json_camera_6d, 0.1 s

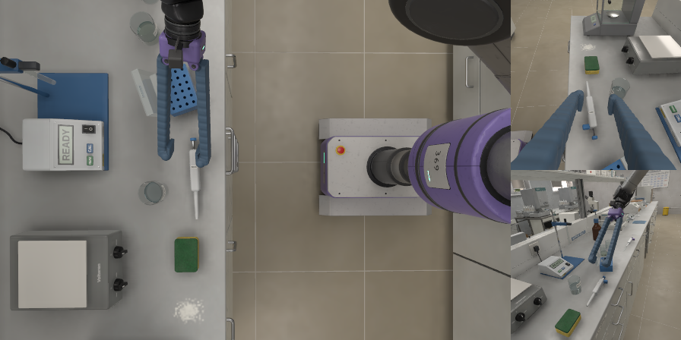R -175 -44 873, -13 68 72, -98 -19 0, 62. Camera 1028, 2 1 -100
{"arm": {"position": [-0.175, -0.044, 0.873], "rotation": [-0.141, 0.705, -0.695, -0.981, -0.194, 0.003], "gripper": 0.062}}

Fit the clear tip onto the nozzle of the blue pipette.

{"arm": {"position": [-0.172, -0.022, 0.906], "rotation": [-0.006, 0.727, -0.687, -1.000, -0.021, -0.014], "gripper": 0.062}}
